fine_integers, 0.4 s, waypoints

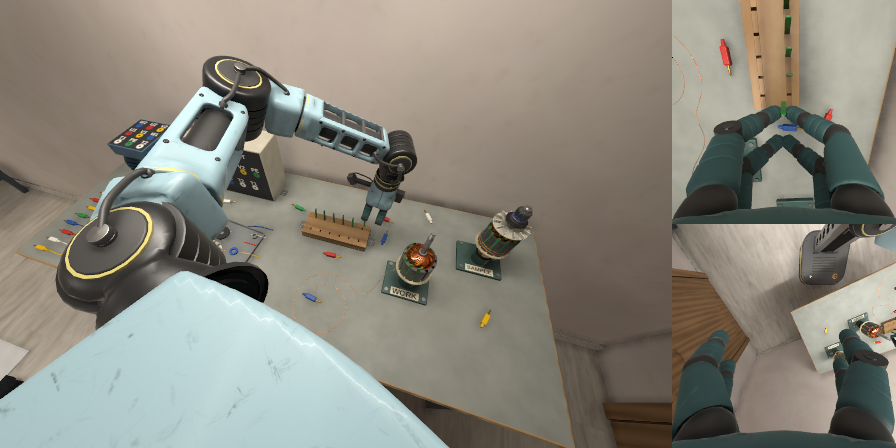R 273 -388 589, 0 0 -100, 0 100 0, 112, tips 19 -66 131, 19 66 131, -19 66 131, -19 -66 131. L 483 254 110, -4 11 -99, 93 37 0, 2, tips 19 8 131, 19 -10 131, -19 -7 131, -19 5 131. Base. Head 42 54. Camera 107 49 649, 43 39 -81, 67 -74 0
27294,-38759,58934,21,-31397,-27,11170,1859,-6584,13116,1857,6568,13122,-1857,6569,13122,-1857,-6569,13122,48251,25356,11032,-17058,-25207,-1034,194,1856,839,13112,1857,-975,13129,-1857,-684,13084,-1857,476,13075,0,0,0,7354,9427

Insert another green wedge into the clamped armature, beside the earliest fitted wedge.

27259,-38808,58934,22,-31404,-41,11170,1859,-6583,13116,1857,6567,13122,-1857,6567,13122,-1857,-6567,13122,42183,17618,22063,-21930,-21011,-1486,0,1856,63,12787,1857,286,12624,-1857,276,12651,-1857,-579,12572,-6,-10,-1,7328,9419
